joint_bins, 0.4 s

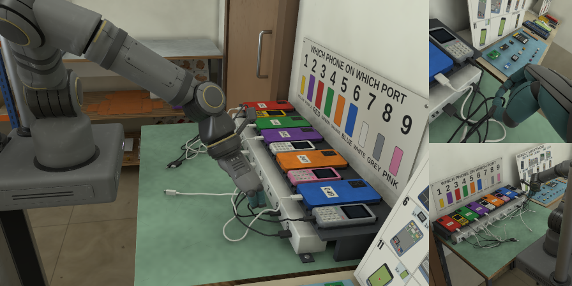R joints 88 40 67 116 92 -41 -61, 462 -257 92, 34 19 -92, 19 -97 -13, 0, tips 15 28 90, 16 41 91, 5 38 53. Torso joints 565. Base. Camera 297 -776 502, 14 88 -46, 99 -15 1

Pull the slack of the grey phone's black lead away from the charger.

169 147 147 137 146 151 37 1 128 128 128 128 128 128 128 128 128 128 128 128 128
